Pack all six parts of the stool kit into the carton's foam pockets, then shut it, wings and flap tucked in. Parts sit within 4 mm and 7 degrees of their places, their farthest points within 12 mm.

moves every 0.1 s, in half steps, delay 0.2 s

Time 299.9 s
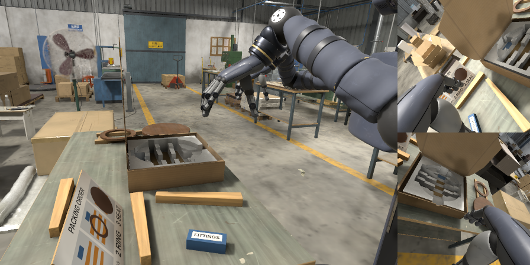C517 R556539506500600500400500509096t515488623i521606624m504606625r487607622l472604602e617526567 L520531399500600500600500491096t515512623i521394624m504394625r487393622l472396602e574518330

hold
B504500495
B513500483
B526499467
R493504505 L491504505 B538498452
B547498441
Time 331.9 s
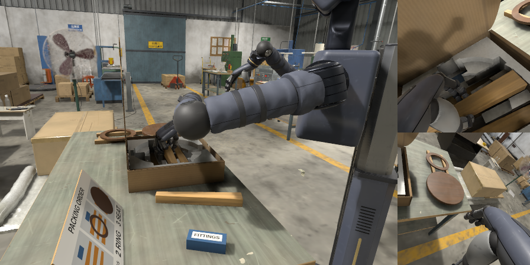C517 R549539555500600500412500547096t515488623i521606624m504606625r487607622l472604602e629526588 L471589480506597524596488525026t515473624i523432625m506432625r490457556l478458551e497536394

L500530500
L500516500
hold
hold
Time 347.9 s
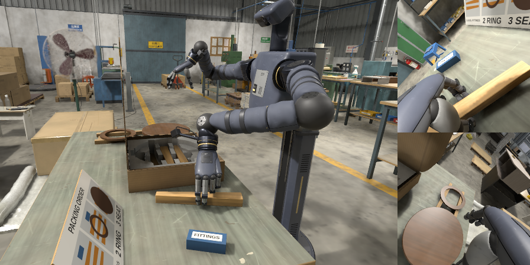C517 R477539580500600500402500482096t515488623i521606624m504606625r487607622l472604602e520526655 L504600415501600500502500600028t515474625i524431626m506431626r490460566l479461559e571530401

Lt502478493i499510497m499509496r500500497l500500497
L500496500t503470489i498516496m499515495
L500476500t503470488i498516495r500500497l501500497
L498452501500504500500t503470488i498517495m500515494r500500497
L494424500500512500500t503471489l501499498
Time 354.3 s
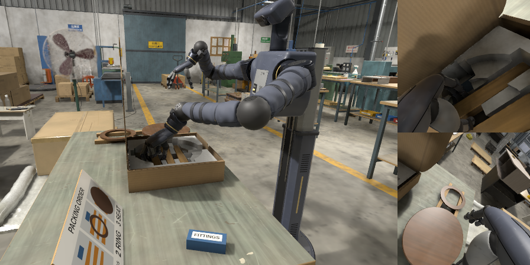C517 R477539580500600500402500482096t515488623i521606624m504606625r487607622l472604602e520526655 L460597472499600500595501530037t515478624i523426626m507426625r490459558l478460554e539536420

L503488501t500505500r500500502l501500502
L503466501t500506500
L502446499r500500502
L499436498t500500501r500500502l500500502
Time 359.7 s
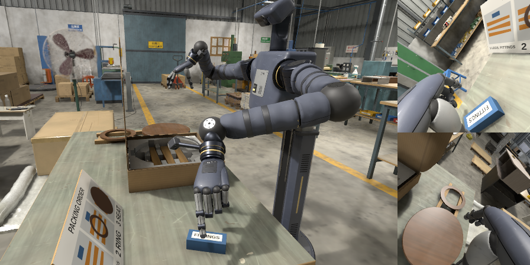C517 R477539580500600500402500482096t515488623i521606624m504606625r487607622l472604602e520526655 L506588370510597477518521596071t515512623i515394624m506456574r490460566l479461560e584524398

L499530503t500489500i500512500e485502501
L500532500t500491500i500504500
L498528501t500491500i500510500m500500499l500500499
L501526502t500496500i500503500m501500500l501500500
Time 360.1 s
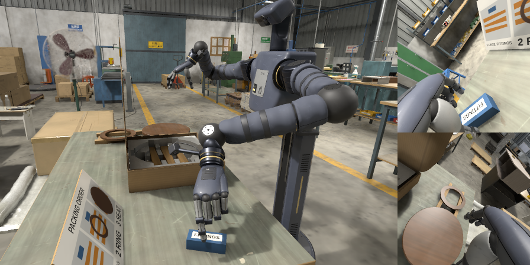C517 R477539580500600500402500482096t515488623i521606624m504606625r487607622l472604602e520526655 L506594370510597477518521596044t515494625i515414625m506456574r490460566l479461560e582524399

L500520500t500492499i500508499
Lt500501500i500499500m500500501
L500502500t500501500
hold
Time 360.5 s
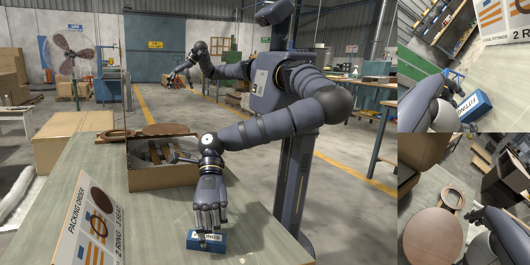C517 R477539580500600500402500482096t515488623i521606624m504606625r487607622l472604602e520526655 L506599370510597477518521596031t515485624i515421625m507456574r490460566l479461559e580526399

hold
L501502502t500496500i500504500
Lt500488500i500512500
hold
L500500500t500498500i500502500
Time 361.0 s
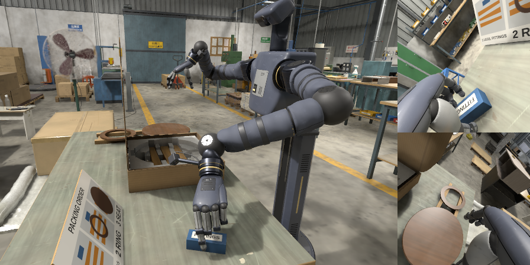C517 R477539580500600500402500482096t515488623i521606624m504606625r487607622l472604602e520526655 L506599370510597477518521596032t515486625i515421626m506456575r490460566l479461559e580526399

Lt500495499i500505499m500500498r500500499l500500499
Lt501490498i501511498m500500497r500500497l500500497
Lt501485497i502515497m500500497
Lm500500497r500500497
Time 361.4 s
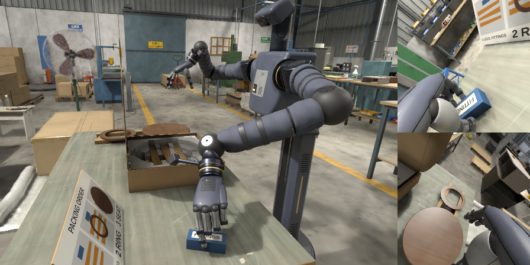C517 R477539580500600500402500482096t515488623i521606624m504606625r487607622l472604602e520526655 L506599370510597477518521596019t515477624i515429625m506456573r490460565l479461558e580526399

L500490500t501485497i501514497m500500497r500500497l501500498
L501474502m500500497l501499498
L494464513m500500497r500500497l500499498
L486464531500502500500m500500497r499500497l500500498
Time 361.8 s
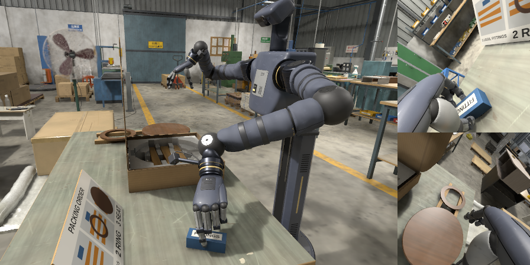C517 R477539580500600500402500482096t515488623i521606624m504606625r487607622l472604602e520526655 L506598370510597477518520596018t515476624i516430625m506456569r491460561l479461556e581526399

L473462553500506500500
L463454572500510500500m500500497r500499498l500500498
L458452582500514500500
L455454585500520500500
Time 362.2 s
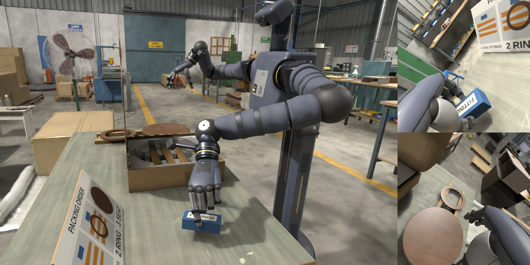C517 R477539580500600500402500482096t515488623i521606624m504606625r487607622l472604602e520526655 L501588381509597477522521595018t515476624i515430625m506456566r490460558l479460553e579525399

L454456588500524500500t501486497i502513497m500499498r499499499l500499499e466496506
L454458588500528500500e460492508
L452462588500530500500e460492508
L450468589500532500500r500499499l500499499
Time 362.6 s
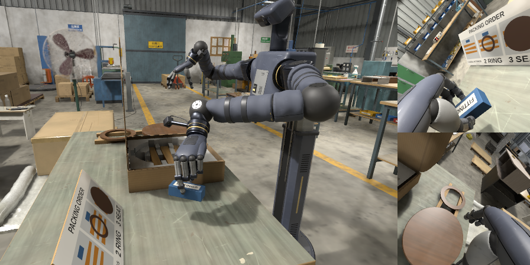C517 R477539580500600500402500482096t515488623i521606624m504606625r487607622l472604602e520526655 L492580398505597476536521591018t515476624i515430625m506456563r490459557l478459552e573524400

L450472589502536499500
L450476589502536499500
L448482590500536500500
L447488592500538500500
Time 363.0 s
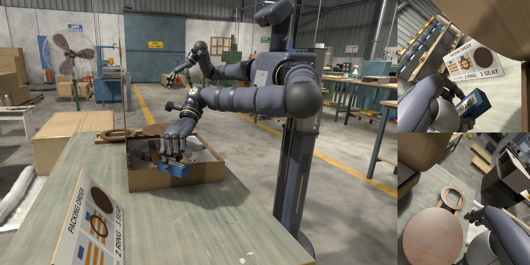C517 R477539580500600500402500482096t515488623i521606624m504606625r487607622l472604602e519526655 L481573417500597475558520579019t515476624i515430625m506455563r490458556l478458551e564524403

L447494592500538500500e453498522
L447498592500536500500e447498529
L448502590501534502500e449502530
L448506590501532502500e449510534
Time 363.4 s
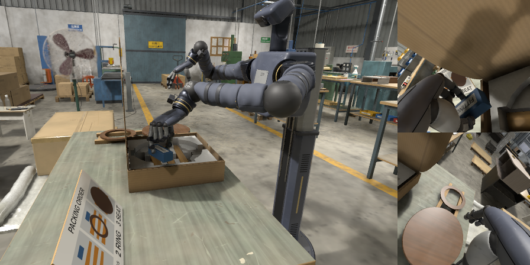C517 R477539580500600500402500482096t515488623i521606624m504606625r487607622l472604602e520526655 L468571440492597476579520557019t515476624i515430625m506455563r490458556l478458551e550524409

L448512590500530500500e446512539
L449516592502528499500e446512544
L452518584503526501500e450510544
L459520573501522502500e459508539
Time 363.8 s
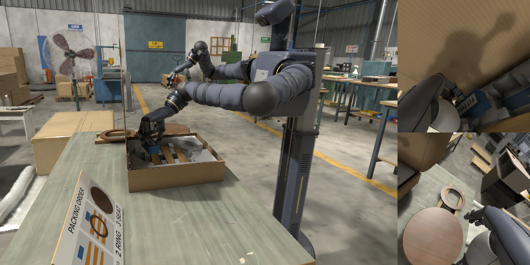C517 R477539580500600500402500482096t515488623i521606624m504606625r487607622l472604602e520526655 L456573460487597479590520538019t515476624i515430625m506455563r490458556l478458551e538526418

L470522550501516502500
L481526524500508500500
L489534504500504500500
L490540497
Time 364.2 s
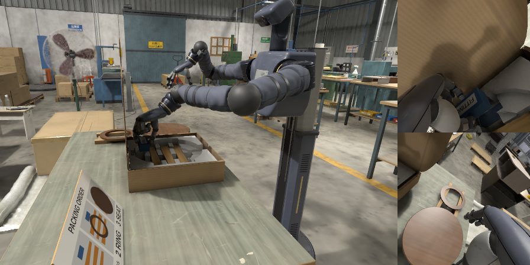C517 R477539580500600500402500482096t515488623i521606624m504606625r487607622l472604602e520526655 L449578471485597481594520526019t515476624i515430625m506455563r490458556l478458551e532528424

L492530496
L497514499
hold
hold
